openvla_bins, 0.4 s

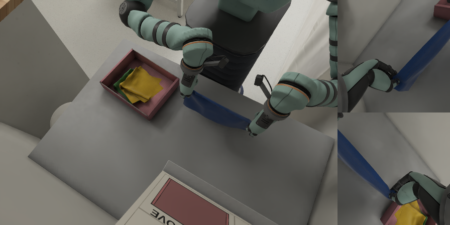R 78 -77 724, 22 3 97, -47 88 7, 0, tips 10 38 102, 14 47 104, 3 47 104. L 269 35 674, 23 4 97, 50 -86 -8, 0, tips 15 -39 101, 20 -49 105, 4 -46 104. Base. Camera 1598, -3 -36 -93

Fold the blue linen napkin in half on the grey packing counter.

128 128 128 128 128 128 0 128 128 128 128 128 128 128 128 128 128 128 128 128 128 128 2 128 128 128 128 128 128 128 128 128 128 128 128
